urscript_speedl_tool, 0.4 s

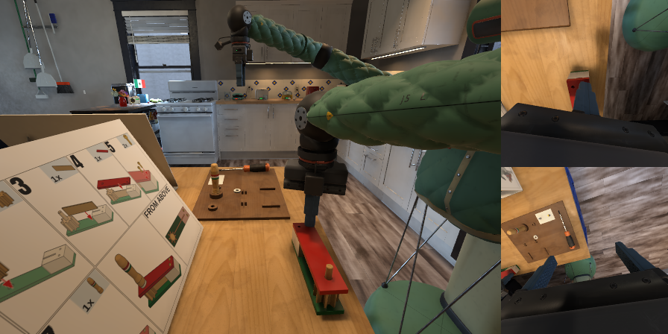R -36 -8 922, 0 100 0, 6 0 100, 110. L 121 261 400, 0 100 0, 96 0 -27, 0. Camera 327, 0 34 94, 100 1 0

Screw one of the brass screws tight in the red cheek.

speedl(in_tool([0.001, -0.001, 0.001, 0.00, 0.00, 0.00]), a=5) # right
rq_move(0) # right
speedl(in_tool([0.002, -0.002, -0.032, 0.00, 0.00, 0.13]), a=5) # left
rq_move(255) # left
